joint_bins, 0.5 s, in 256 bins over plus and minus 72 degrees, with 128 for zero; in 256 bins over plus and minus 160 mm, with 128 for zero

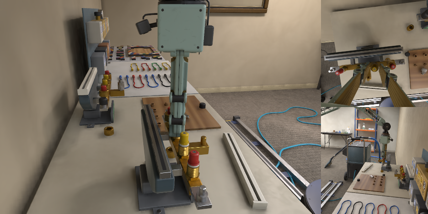R joints -12 60 65 0 55 26, 1005 208 148, 0 0 -100, -25 -97 0, 39. Torso joints 191. Base. Camera 1117 659 379, -15 -91 -39, -99 16 1

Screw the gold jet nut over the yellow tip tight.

128 128 128 128 129 50 57 128 128 128 128
